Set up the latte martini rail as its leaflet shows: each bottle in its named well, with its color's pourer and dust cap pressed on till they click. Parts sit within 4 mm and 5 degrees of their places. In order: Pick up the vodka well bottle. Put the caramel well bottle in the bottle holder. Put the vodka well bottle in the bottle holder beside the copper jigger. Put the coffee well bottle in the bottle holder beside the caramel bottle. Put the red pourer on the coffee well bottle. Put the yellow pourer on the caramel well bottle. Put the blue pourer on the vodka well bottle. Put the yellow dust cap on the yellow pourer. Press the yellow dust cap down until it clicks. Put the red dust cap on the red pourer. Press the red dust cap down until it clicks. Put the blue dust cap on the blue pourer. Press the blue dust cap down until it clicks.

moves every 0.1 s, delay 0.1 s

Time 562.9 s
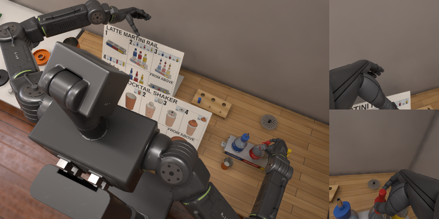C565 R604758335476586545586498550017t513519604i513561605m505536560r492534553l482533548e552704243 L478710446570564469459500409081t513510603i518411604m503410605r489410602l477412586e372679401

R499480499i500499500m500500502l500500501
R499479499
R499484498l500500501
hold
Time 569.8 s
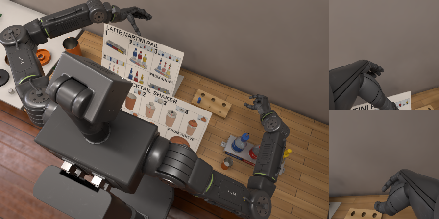C565 R589752379441564549564500577015t513520605i513559605m505536562r492534556l482533550e567720273 L479712447569565468458500409081t513510603i518411604m503410605r489410602l477412586e373686402

R499517499e503522500 L499517498e501523501
hold
L499503499
hold
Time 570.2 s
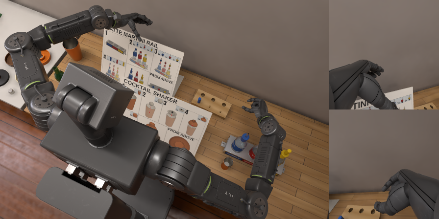C565 R589759379441565549564500577015t513520605i513559605m505536562r492534556l482533550e567728272 L479718446569565468458500409081t513510603i518411604m503410605r489410602l477412586e373693402

hold
R498500500
R494500503500498500500
R487500508500495500500
R476504516500492499500
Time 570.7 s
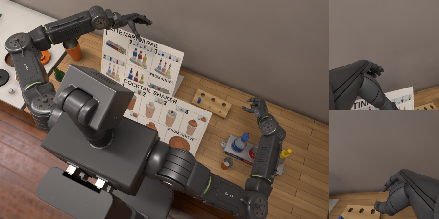C565 R589759379441565549564500577015t513520605i513559605m505536562r492534556l482533550e567728272 L479718446569565468458500409081t513510603i518411604m503410605r489410602l477412586e373694402

R465509523499489499500
R455515530499487498500
R448519534499486498500
R446523536499485498500
